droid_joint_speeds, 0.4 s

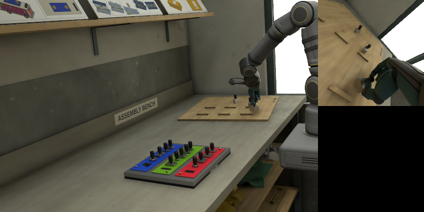R joints 35 8 18 126 -56 49 111, 374 -210 47, 0 -3 -100, 0 -100 3, 3, tips 15 27 90, 15 48 91, 6 36 58. Torso joints 443. Base. Camera -134 1381 433, 52 -83 -21, -85 -51 -10

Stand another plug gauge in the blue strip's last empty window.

[-0.20, -0.16, 0.18, -0.22, 0.28, 0.18, -0.41, 1.00, 0.000, 0.000, 0.000, 0.000, 0.000, 0.000, 0.000, 0.000, -0.004, 0.000, 0.000, 0.000, 0.000]
